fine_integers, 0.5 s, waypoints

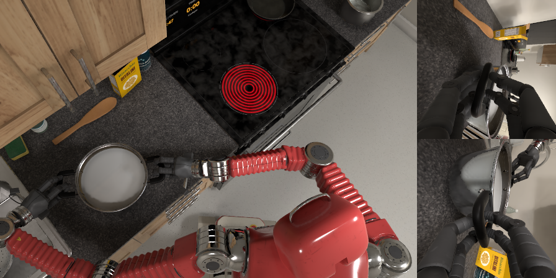R 299 440 147, 6 90 -44, 1 44 90, 0, tips 18 -9 146, 18 0 143, -18 3 144, -18 -6 146. L 222 742 147, 75 -46 -47, 35 -32 88, 10, tips 18 11 144, 18 -15 149, -18 -6 145, -18 4 145. Camera -18 332 1328, 35 -5 -94, 5 -100 8
29861,43999,14685,614,26203,16394,0,1797,-902,14633,1842,6,14321,-1842,281,14433,-1842,-649,14621,22159,74165,14745,19034,9542,6758,972,1824,1092,14357,1842,-1480,14892,-1842,-553,14516,-1842,383,14466

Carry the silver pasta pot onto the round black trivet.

29481,43607,13593,593,26227,16416,0,1816,1997,12949,1842,-2929,12052,-1842,-2947,12046,-1842,3100,11980,21904,74111,13758,19090,9488,6948,31,1881,-670,13386,1842,3120,11692,-1842,2979,11975,-1842,-2980,11975
